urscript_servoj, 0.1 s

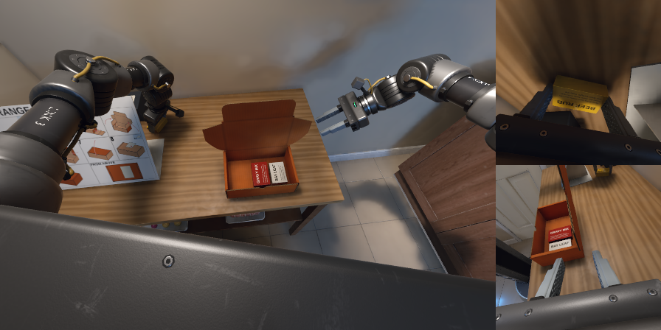R joints 80 33 -96 64 -56 49 26, 586 -168 972, -21 78 -59, 97 24 -2, 46. L joints 79 24 -124 43 -61 -4 15, 638 477 820, 9 40 -91, -98 22 0, 74. Torso joints 803. Base. Head 8 60. Camera 116 10 1481, 49 7 -87, 14 -99 0
servoj([1.3963, 0.5696, -1.6796, 1.1095, -0.9741, 0.8468, 0.4618]) # right
rq_move(149) # right
servoj([1.3742, 0.4227, -2.1712, 0.7522, -1.0575, -0.0664, 0.2588]) # left
rq_move(83) # left
set_torso([0.803])
set_base([0.000, 0.000, 0.0000])
set_head([0.1454, 1.0516])

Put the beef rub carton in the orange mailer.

servoj([1.3823, 0.4282, -2.1663, 0.7657, -1.0690, -0.0711, 0.2693]) # left
rq_move(89) # left
set_base([0.000, 0.000, 0.0002])
set_head([0.1431, 1.0510])
